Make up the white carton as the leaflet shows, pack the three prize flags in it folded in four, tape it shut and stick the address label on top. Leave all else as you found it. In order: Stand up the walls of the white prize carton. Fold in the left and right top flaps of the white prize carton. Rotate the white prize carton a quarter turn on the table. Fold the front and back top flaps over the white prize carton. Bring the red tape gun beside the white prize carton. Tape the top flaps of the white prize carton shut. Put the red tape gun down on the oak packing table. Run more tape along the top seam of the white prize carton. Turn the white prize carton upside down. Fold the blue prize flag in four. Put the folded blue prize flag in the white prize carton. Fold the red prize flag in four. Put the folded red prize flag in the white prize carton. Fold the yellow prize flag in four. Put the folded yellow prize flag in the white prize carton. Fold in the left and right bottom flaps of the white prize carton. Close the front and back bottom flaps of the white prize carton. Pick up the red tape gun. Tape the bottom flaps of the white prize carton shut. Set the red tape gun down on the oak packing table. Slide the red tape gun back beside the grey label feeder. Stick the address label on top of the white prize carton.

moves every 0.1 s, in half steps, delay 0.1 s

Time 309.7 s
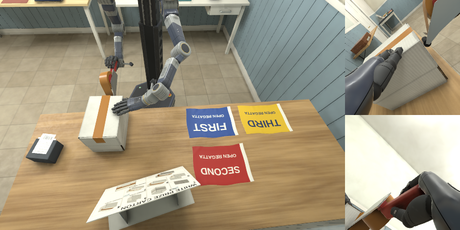C557 R406691459502494400506400507015t521529624i518560625m504558624r488556622l472558609e393690577 L448698381475597496596525510030t555396575i527357597m504346601r482355597l460376584e514651453

Re480504490
Re473504488
Re472504489
Rt502535485m501495498e467504487 Lm501515514
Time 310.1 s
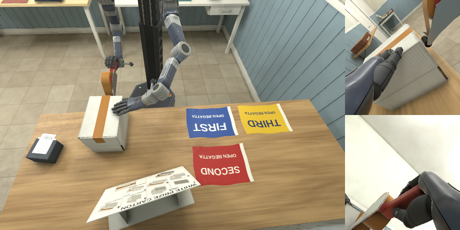C557 R406691459502493400506400507016t517529624i518560625m504560624r488556622l472558609e388690576 L448698381475597496596525510030t555396575i527357597m504346601r482355597l460376584e514651453

Re469502486
Re473500485 Lm501516514
Re473502485
Re473502485
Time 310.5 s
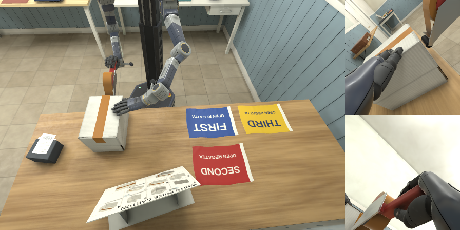C557 R406691459502493400506400507017t514529624i519560625m505561625r488556622l472558609e383690575 L448698381475597496596525510030t555396575i527357597m504347602r482355597l460376584e514651453

Re472500483
Re474500482 Lm500516515
R500486500502498506500
R500470497508498511500
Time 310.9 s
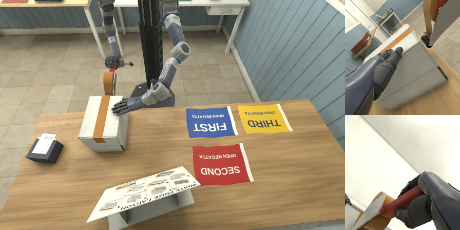C557 R406691459502494400506400506017t513529624i519560625m505561625r488556622l472558609e376689572 L448698381475597496596525510030t555396575i527357597m504346601r482355597l460376584e514651453

R501464494510498513500
R502464493511496514500t508535485m500492496e481488515
R502464493511498514500e480488513 Lm501516515
R504464492513498513500 Li500500501
